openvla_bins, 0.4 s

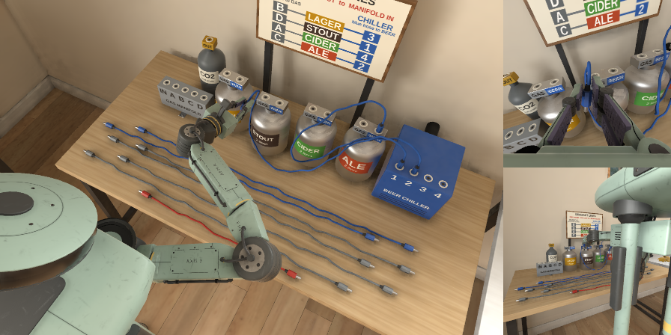R -22 -192 1184, 57 -50 65, 74 65 -15, 15. Base. Camera 1950, 1 -52 -85

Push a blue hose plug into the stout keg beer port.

192 110 120 139 176 79 0 128 128 128
